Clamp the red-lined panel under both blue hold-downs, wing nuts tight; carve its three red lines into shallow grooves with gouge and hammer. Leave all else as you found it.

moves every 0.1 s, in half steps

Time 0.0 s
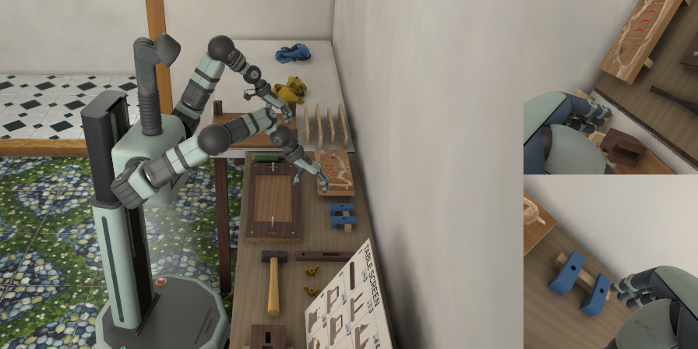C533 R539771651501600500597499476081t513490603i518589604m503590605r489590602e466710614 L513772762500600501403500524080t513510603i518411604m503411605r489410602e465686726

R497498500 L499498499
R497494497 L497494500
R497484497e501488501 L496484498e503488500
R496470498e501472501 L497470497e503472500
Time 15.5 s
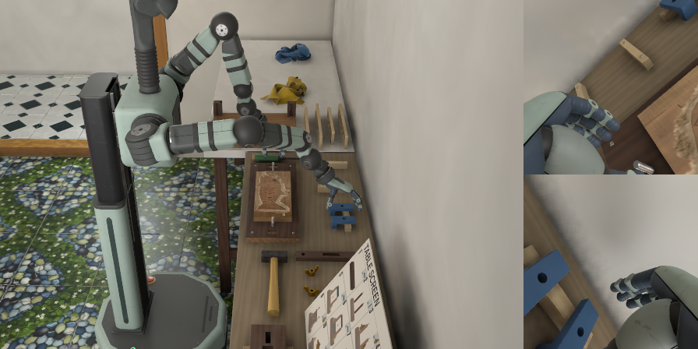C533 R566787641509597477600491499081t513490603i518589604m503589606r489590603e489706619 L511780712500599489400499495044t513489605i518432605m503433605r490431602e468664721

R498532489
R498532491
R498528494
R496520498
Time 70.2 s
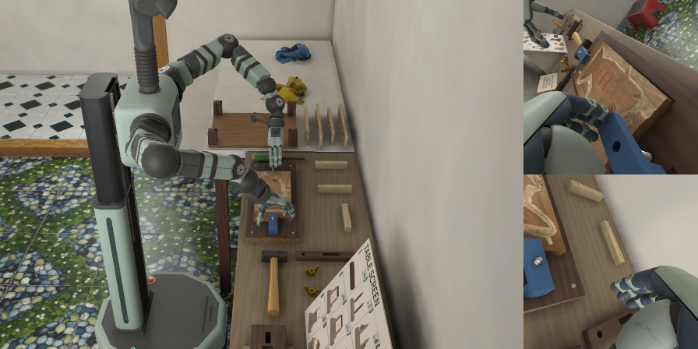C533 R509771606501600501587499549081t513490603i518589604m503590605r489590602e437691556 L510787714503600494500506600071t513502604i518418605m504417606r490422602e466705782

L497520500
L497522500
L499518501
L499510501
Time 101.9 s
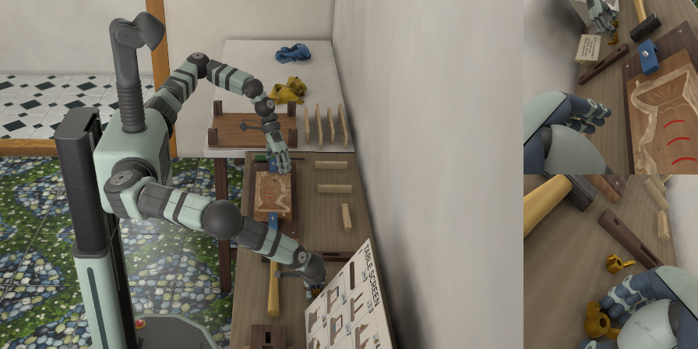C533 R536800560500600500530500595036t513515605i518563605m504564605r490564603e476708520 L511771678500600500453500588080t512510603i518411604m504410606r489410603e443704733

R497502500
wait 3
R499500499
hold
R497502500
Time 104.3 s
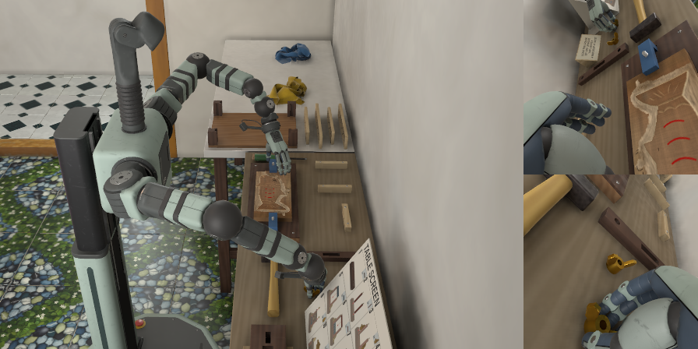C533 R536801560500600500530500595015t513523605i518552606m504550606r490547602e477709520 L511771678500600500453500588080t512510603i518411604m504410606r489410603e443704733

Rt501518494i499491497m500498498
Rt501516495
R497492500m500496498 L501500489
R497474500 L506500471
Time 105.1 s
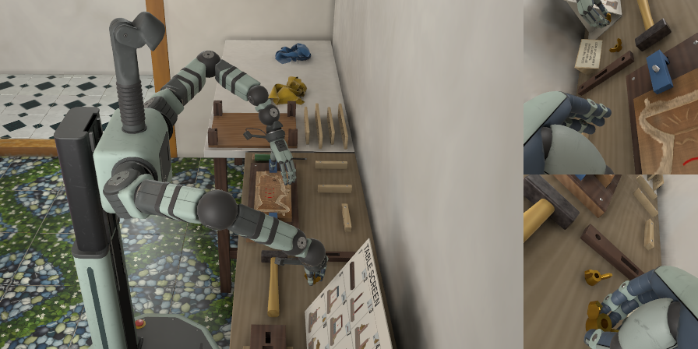C533 R535786559500600500530500595013t513526604i517552606m503551605r490546602e473699518 L515772662500600500453500588080t512510603i518411604m504410606r489410603e455699726

R465424461501500501500 L524506395
R444450440 L523506397e573494432
R431472425 L523506397e569502430
R427480421e432484448 L523506397500498500500
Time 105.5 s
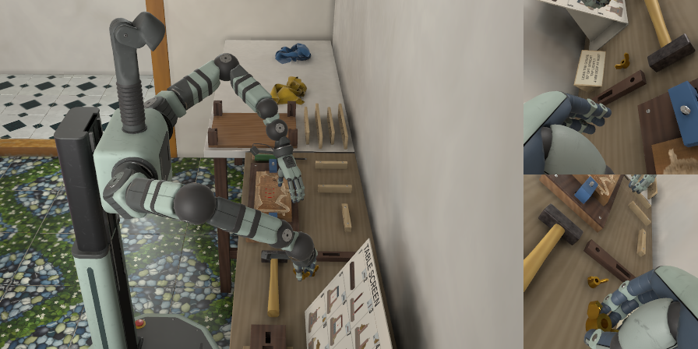C533 R525775547500600500530500595013t513526604i517552606m503551605r490546602e461689509 L521774640500600500453500588080t512510603i518411604m504410606r489410603e471697712

R429484424e432488454 L524506398
R433486431e436494461 L524506398
R444488443 L526506399
R460492458 L526506399
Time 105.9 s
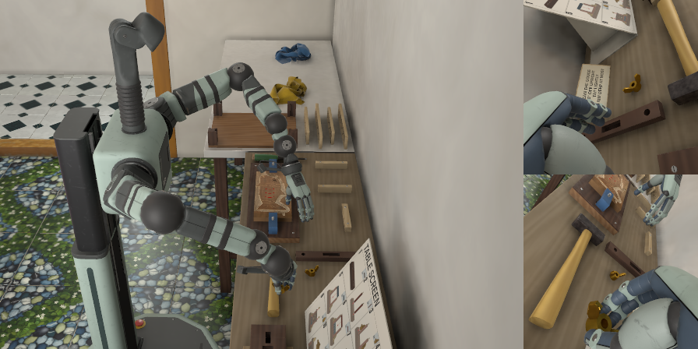C533 R511772532500600501530499595013t513526604i517552606m503551605r490546602e446688499 L527776617500600501452499588080t512510603i518411604m504410606r489410603e482698693

R476494476 L526506399497500500500
L525506402
L524512404
L524522406
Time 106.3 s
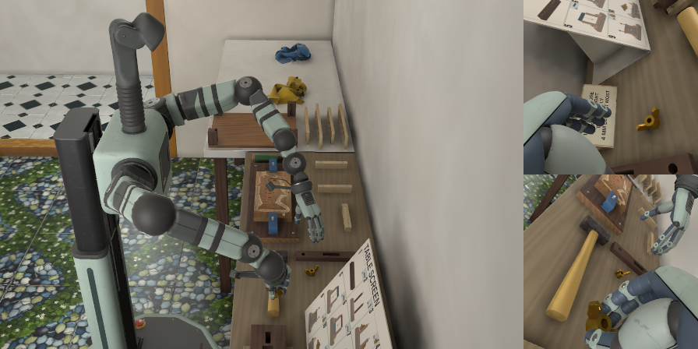C533 R508772529500600500530500595013t513526604i517552606m503551605r490546602e443687498 L533778595500600500452500588080t512510603i518411604m504410606r489410603e488701672

L517538423500498500500
L511556450
L507558472
L504548486e502544472
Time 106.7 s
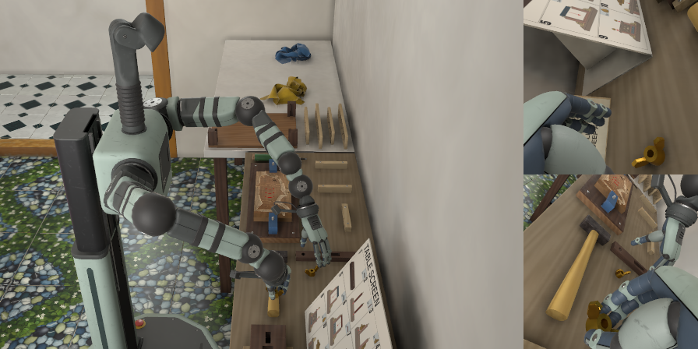C533 R508772529500600500530500595013t513526604i517552606m503551605r490546602e443687498 L536789582499600500452499588080t512510603i518411604m504410606r489410603e490710657

L500530494e501532486
Le500518494
hold
hold
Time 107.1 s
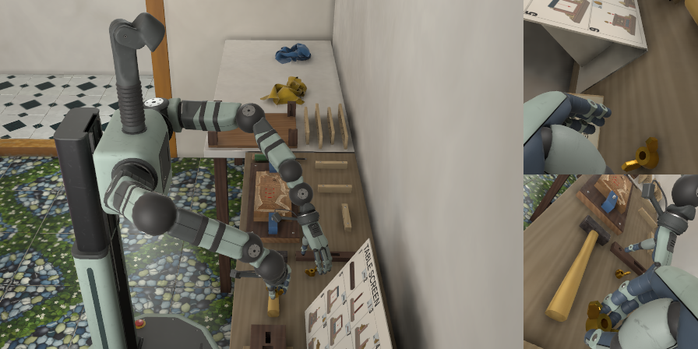C533 R508772529500600500530500595013t513526604i517552606m503551605r490546602e443687498 L537793581500600500452500588080t512510603i518411604m504410606r489410603e490714656

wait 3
R498498504 L498498504
Rt500514496i500490497
hold
R497496503 L497498503
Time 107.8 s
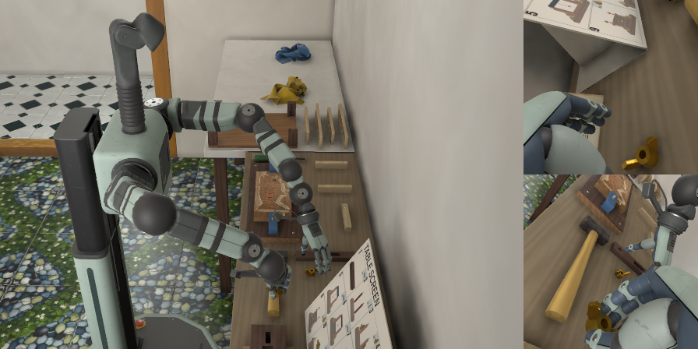C533 R508772529500600500530500595013t512526604i518552606m503551605r490546602e443687498 L537792581500600500452500588080t512510603i518411604m504410606r489410603e490714656

hold
Lt500494501i500502500m500502499r500501500
Rr500498499 Lt500490501i500505501m500505499r500505500
Lt500488501i500507501m500508500r500508500
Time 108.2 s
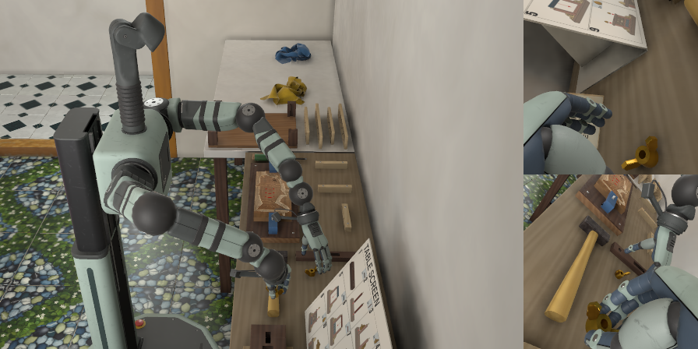C533 R508771529500600500530500595013t512526605i518552606m503551605r490546602e443687498 L537792581500600500452500588079t513505604i518414605m504413605r489412603e490714656

Lt500489500i500509500m500510500r500510499
Lt500489500i500510500m500511500r500510499
Lt500489500i500510500m500511500r500510500
Lt500493500i500510500m500511500r500510500
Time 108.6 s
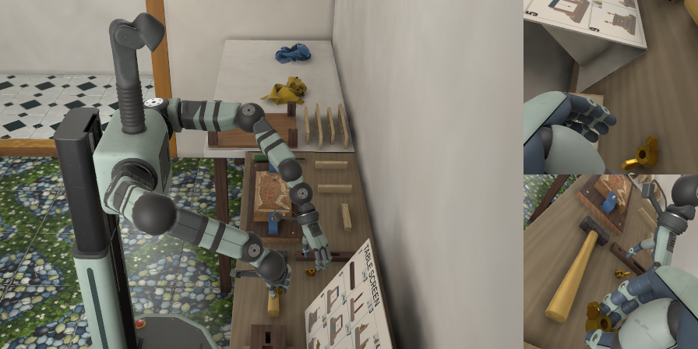C533 R508771529500600500530500595013t512526605i518552606m503551605r489546602e443687498 L537792581500600500452500588053t513491604i518426605m504426605r489425602e490714656

Lt500494500i500511500m500511500r500511500
R497498503 Lt500494500i500502500m499500500r500505500
Lt500501500i500501500m499500500r500501500
Lt500499500i500502500m500503500r500502500
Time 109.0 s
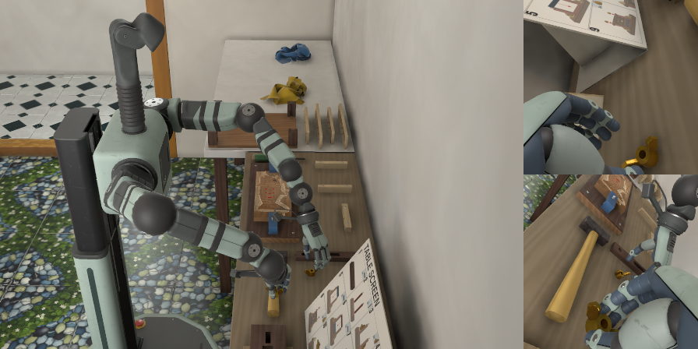C533 R508771529500600500530500595013t512526605i518552606m503551605r489546602e443687498 L537792581500600500452500588040t513485604i518433605m503432605r489434602e490714656

Lt500497500m500503500
Lt500499500i500501500m500501500r500501500
Li500501500m500501500r500501500
Li500501500
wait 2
L496508501500502500500
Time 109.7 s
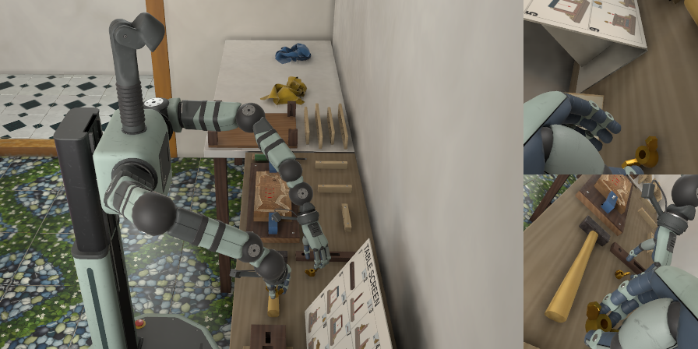C533 R508771529500600500530500595013t512526605i518552606m503551605r489546602e443687498 L537792581500600500452500588036t513485605i518436605m503436605r490436602e490714656

Rt502514496m501496499 L494518502499504499500
L494524502
L497528503
L499526501
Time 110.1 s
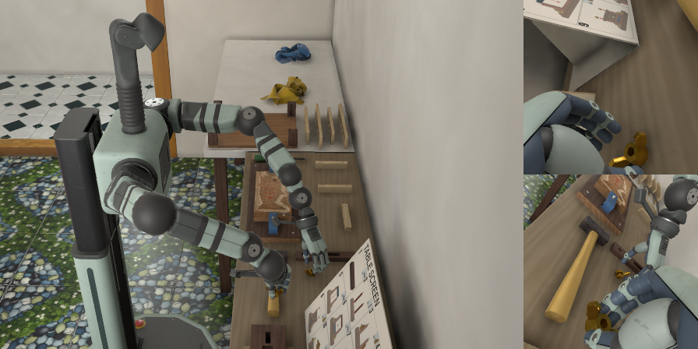C533 R508771529500600500530500595013t513526605i518552606m504551605r489546602e443687498 L536798581500600500453500588036t513485605i518436605m503436605r490436602e490717656

L497520500
L499512501
L497508503
hold
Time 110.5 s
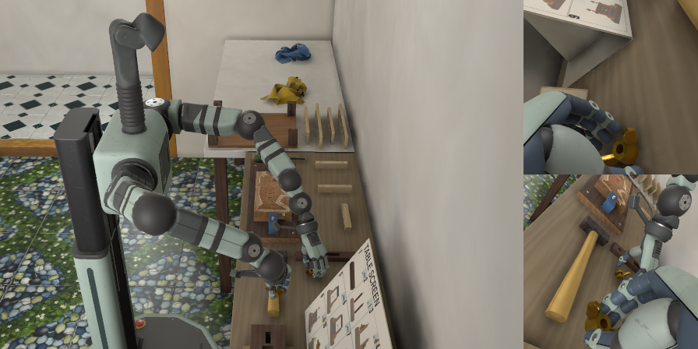C533 R508771529500600500530500595013t513526605i518552606m504551605r489546602e443687498 L536801581500600500453501588036t513485605i518436605m503436605r490436602e490719655

hold
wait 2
L498500504
L498502504
hold
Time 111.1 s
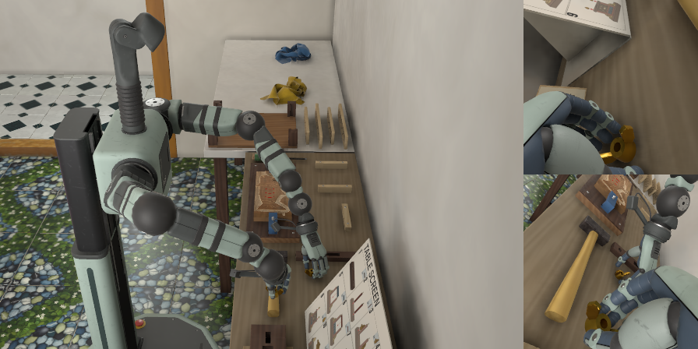C533 R508771529500600500530500595013t513526605i518552606m504551605r489546602e443687498 L536802581500600500453501588036t513485605i518436605m503436605r490436602e490720655

L499500501
L497502500
hold
L497500503
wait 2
Lt501497500i500503500m500503500r500503500
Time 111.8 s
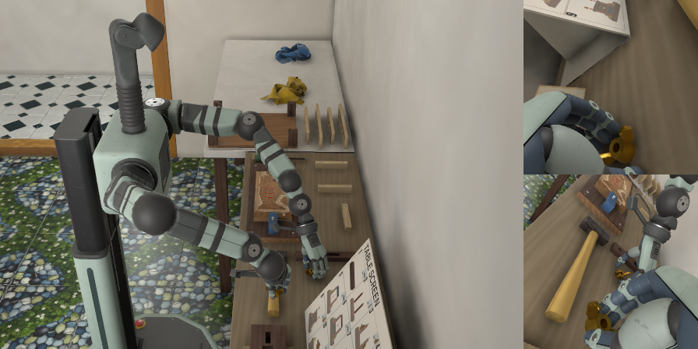C533 R508771529500600500530500595013t513526605i518552606m504551605r489546602e443687498 L536802581500600500453500588036t512485604i518436605m503436605r490436602e490720654

Lt500495500i500505500m500505500r500505500
Li500505500m500505500r500505500
Lt500495500i500505500m500505500r500505500
Lt500495500i500505500m500505500r500505500
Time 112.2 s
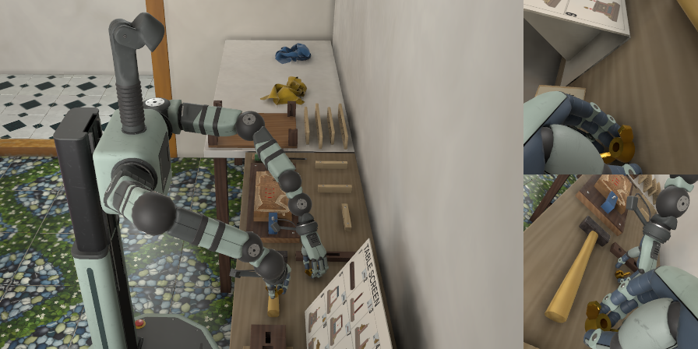C533 R508771529500600500530500595013t513526605i518552606m504551605r489546602e443687498 L536802581500600500453500588028t512482605i518442605m503442605r490442602e490720654

Lt500495500i500505500m500505500r500505500
Lt500494500i500505500m500505500r500505500
Lt500494500i500505500m500505500r500505500
Lt500494500i500505500m500505500r500505500
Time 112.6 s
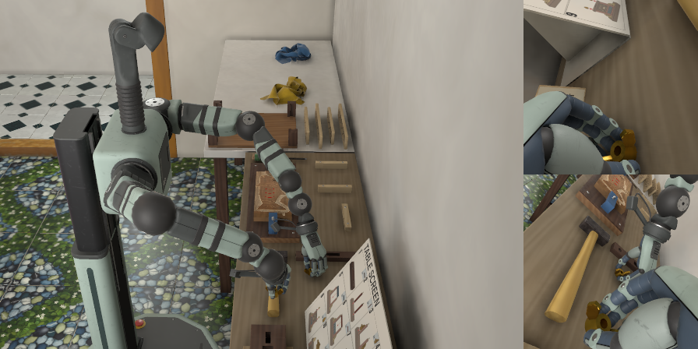C533 R508771529500600500530500595013t513526605i518552606m504551605r489546602e443687498 L536802581500600500453500588018t512478605i518448605m503448605r490448602e490720654

Lt500493500i500506500m500505500r500505500
Lt501495499i500502500m500500499r500505500
Lt501489497i500504498m500501499
Lt502484495i500507497m500502499
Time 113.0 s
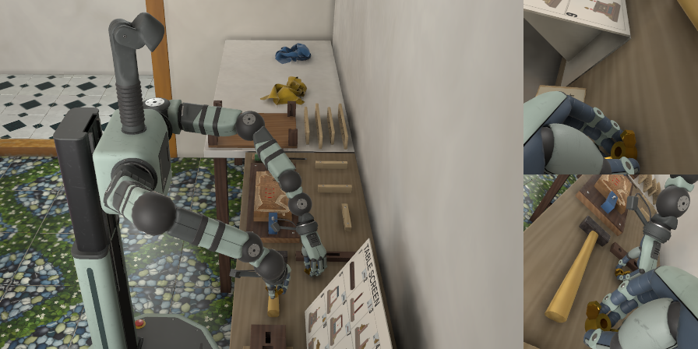C533 R508771529500600500530500595013t513526605i518552606m504551605r489546602e443687498 L536802581500600500453500588014t512477605i518449606m503450605r490454602e490720654

Lt502484495i499508497m500504499
R497498505500504500500 L499490501t501484495i499510497m501506498r500501500
R498498513500510500500 L497472503r500502500
R499496520500518500500 L499446501i499511496
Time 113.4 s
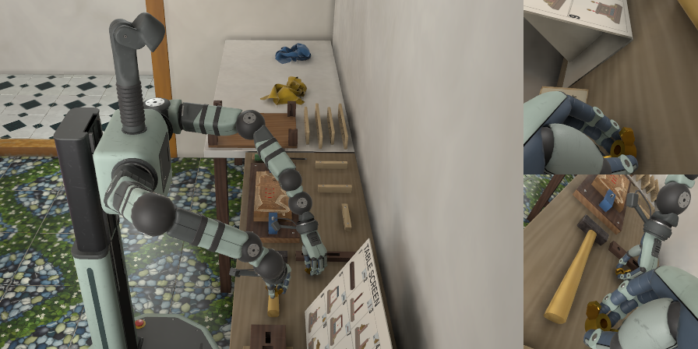C533 R508772530500600500533500594013t513526605i518552606m504551605r489546602e442687498 L536800581500600500453500588012t513475605i518449606m504450606r489454603e490718655

R497496530499528499500 L497422503r500503499
R496498538499538499500 L494410508500502500500
R497498548500548500500 L489406521500506500500
R498496555500554500500 L482422546500516500500
